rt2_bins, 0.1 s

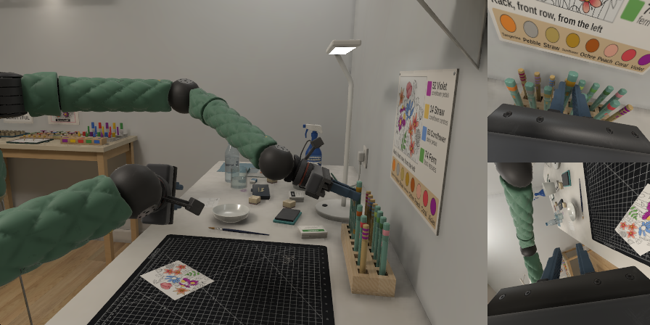R 711 -10 204, -2 94 -34, 1 -34 -94, 28. L 1100 185 173, 94 2 -34, 2 -100 0, 15. Base. Camera 997 -750 457, -18 96 -22, 98 19 0

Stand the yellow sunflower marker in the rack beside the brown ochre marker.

0 128 128 128 128 128 128 189 128 129 128 128 128 128 255 128 128 128
